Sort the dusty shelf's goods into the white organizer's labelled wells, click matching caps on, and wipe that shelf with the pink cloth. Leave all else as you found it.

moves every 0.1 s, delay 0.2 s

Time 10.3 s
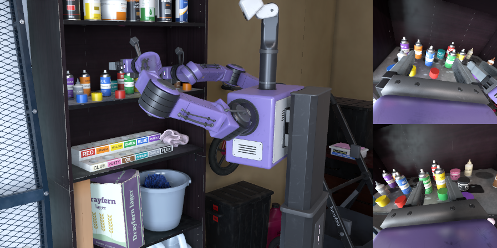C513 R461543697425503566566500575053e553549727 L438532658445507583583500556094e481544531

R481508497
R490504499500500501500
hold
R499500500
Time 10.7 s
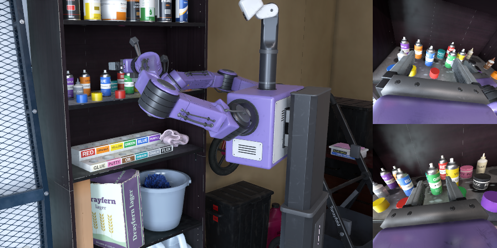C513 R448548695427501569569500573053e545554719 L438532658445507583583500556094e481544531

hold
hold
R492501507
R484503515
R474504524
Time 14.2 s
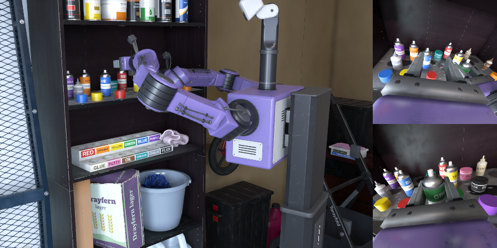C513 R453545694425503566566500575045e547553722 L437531665448509585585500552053e480540536

R517550479499503499500 L511512528499503499500
R509560487500503500500 L511514530499504499500
R502566495 L513514531498504499500
R495566502501502501500e487528494 L513515532498504499500
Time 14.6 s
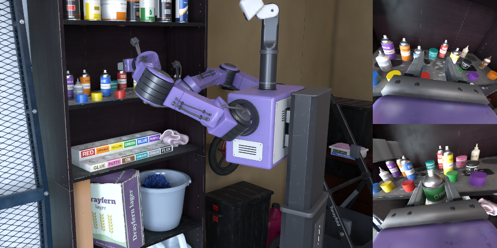C513 R463560683427505568568500573045e545548717 L441535676452512587588500548053e476537545

R485560513501501501500e491539502 L514514532498503500500
R475555524502500501500 L514515532498503499500
R467546533 L514515532499503499500
R463541538501499501500 L514514531499504499500
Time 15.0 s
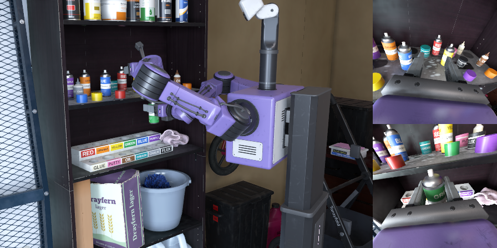C513 R460580685428503570570500572045e542555716 L445540685456514589589500545053e474535552

R461535540 L513514530499504500500
R462532539501499501500 L513512527498503500500
R468525533 L511510523498503500500
R477519525 L508508517499502499500
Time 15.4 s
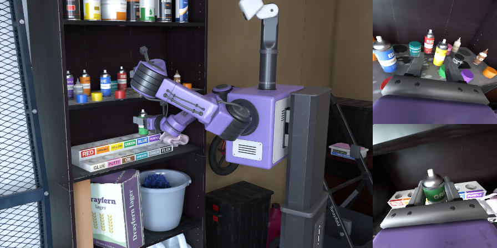C513 R445596700428501569569500572045e542573719 L450545698460516590591500540053e472535564

R486511515500499501500 L505505510
R492505508 L503503505
hold
R499499501
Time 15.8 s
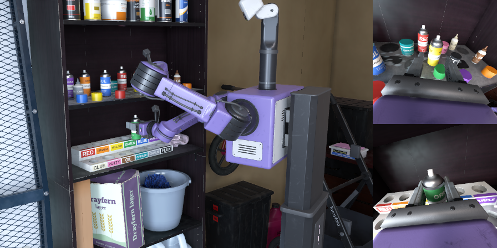C513 R439601707427500569569500573045e542579718 L452548703462517591592500539053e471535569

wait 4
R500498500
hold
hold
hold
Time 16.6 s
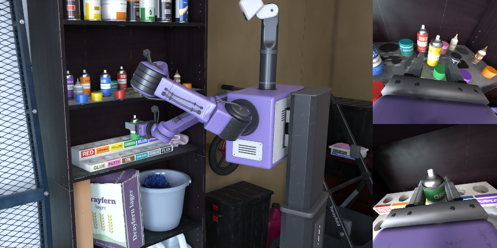C513 R438601707427500569569500573045e542578718 L452548703462517591592500539053e471535569

R493500508 L498503507
R484501516 L496506514500499500500
R475502526 L492512524499497500500
R471502529 L490514530
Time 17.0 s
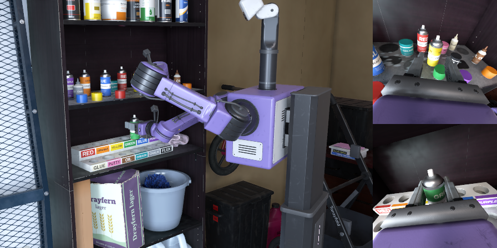C513 R436601709428500569569500572045e542579718 L451548705462517591592500539053e471536571

R473502528 L488513533
R477501522 L487510532
R485501514 L489506525501501500500
R491500507500499500500 L492503519501502501500
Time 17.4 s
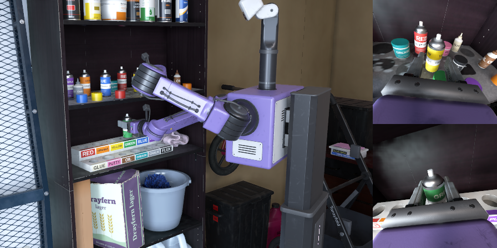C513 R427602718428500569569500572045e541581715 L448553714459518590591500541053e470537580

R497502503 L495501511
R499505501 L497500507500502500500
R500509500
R500511500 L499499501500501500500
